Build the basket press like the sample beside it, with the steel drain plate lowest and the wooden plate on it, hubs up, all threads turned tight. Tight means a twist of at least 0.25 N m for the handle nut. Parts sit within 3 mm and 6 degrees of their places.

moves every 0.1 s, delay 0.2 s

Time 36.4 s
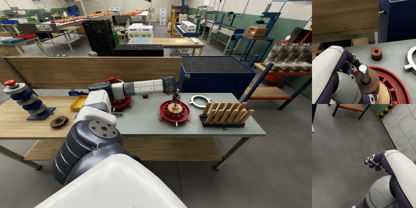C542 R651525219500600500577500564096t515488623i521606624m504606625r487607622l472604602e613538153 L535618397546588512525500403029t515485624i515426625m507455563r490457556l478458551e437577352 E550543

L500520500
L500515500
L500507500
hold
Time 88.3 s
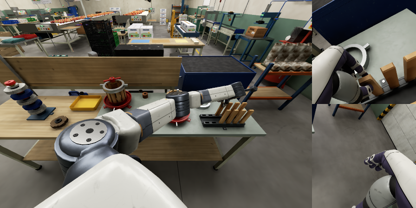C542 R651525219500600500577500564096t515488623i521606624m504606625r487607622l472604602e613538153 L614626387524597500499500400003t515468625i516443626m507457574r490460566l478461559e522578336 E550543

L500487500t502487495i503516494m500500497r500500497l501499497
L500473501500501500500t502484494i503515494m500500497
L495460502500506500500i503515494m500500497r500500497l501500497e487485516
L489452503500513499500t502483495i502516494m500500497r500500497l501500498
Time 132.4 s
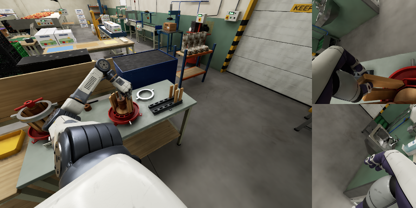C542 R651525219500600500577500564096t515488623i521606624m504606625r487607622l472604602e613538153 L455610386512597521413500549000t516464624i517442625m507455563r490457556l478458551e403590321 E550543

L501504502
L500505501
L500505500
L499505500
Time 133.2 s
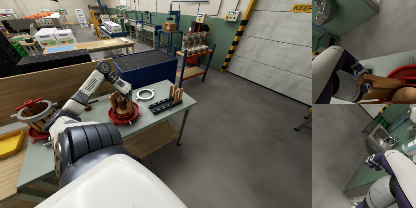C542 R651525219500600500577500564096t515488623i521606624m504606625r487607622l472604602e613538153 L455614387512597521412501548000t516464624i517442625m507455563r490457556l478458551e404591320 E550543

L499505500
L499505500500500499500
L499505500
L499505500500500499500
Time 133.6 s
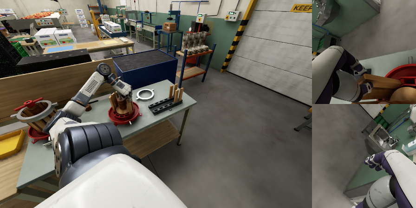C542 R651525219500600500577500564096t515488623i521606624m504606625r487607622l472604602e613538153 L454616387513597521412502548000t516464624i517442625m507455563r490457556l478458551e404592320 E550543

L499506500
L500506500
hold
hold
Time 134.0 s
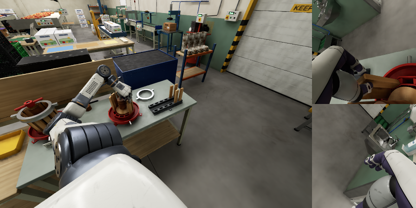C542 R651525219500600500577500564096t515488623i521606624m504606625r487607622l472604602e613538153 L454619387515597521412503548000t516464624i517442625m507455563r490457556l478458551e404593319 E550543

hold
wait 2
Le507511500
Le514519501
Lt503485495e516520502
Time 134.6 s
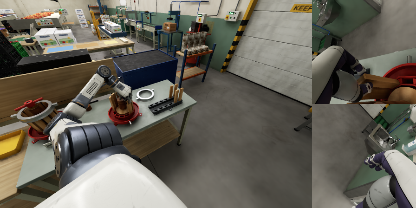C542 R651525219500600500577500564096t515488623i521606624m504606625r487607622l472604602e613538153 L454619387515597521412503548000t516464624i517442625m507455563r490457556l478458551e404594319 E550543

Le513515502
hold
hold
hold
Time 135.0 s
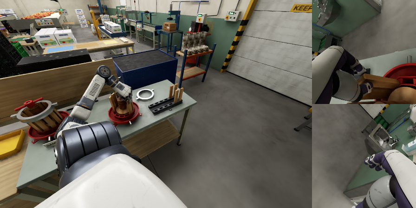C542 R651525219500600500577500564096t515488623i521606624m504606625r487607622l472604602e613538153 L454619387515597521412503548000t517463624i517442625m507455563r490457556l478458551e410601320 E550543

Lt502492498i501507498
L499500500t501500500i500501500e495495499
Lt500502500i500498500e493492498
L500497500t500504500i500496500e492490499
L500486500t499508500i499492500m500500502r500501502l500501501e489483502
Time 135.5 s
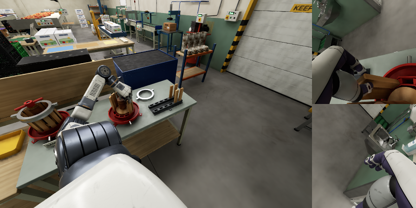C542 R651525219500600500577500564096t515488623i521606624m504606625r487607622l472604602e613538153 L454619387514597521412503548001t517464624i517441625m507455563r490457556l478458551e409600320 E550543

L501474501500499500500t499508500i499492500m500502507r500504503l501503503e489479505
L504471503499493499500i499495500m500502507r500502506l500501504
L508474505497487497500i499498500m500501507r500501504l500501503
L513480509497483496500m500500505r500500503l500499504
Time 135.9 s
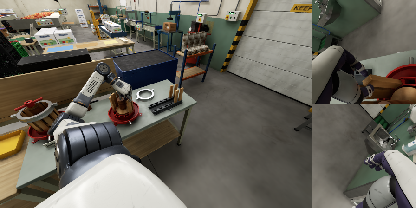C542 R651525219500600500577500564096t515488623i521606624m504606625r487607622l472604602e613538153 L454613387514597521412502548011t516471624i516434625m507456565r490459557l478459552e405594320 E550543

L517485513497481497500m499499503r500499504l501501504
L520490515496480497500m499500502l501501504
L521493515496481496500m500500502
L521495515497481496500r500500502
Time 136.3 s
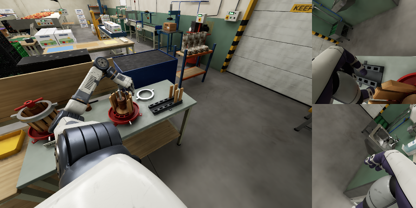C542 R651525219500600500577500564096t515488623i521606624m504606625r487607622l472604602e613538153 L460604391513597520403508523015t516474624i515432625m506457573r490459563l478461558e406593323 E550543

L521496515497481496500
L522497515497481496500r500501501
L522498516497481496500
L522499515497481496500
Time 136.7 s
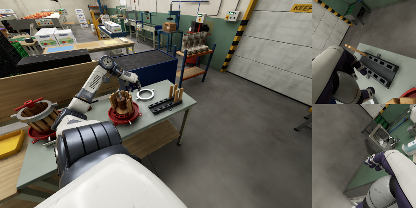C542 R651525219500600500577500564096t515488623i521606624m504606625r487607622l472604602e613538153 L468602397513597518401513499015t516474624i515432625m507457574r490459566l479461559e408593325 E550543

L522499515497481496500
L522500515496480497500
L522500515496481497500
L522501515497481496500
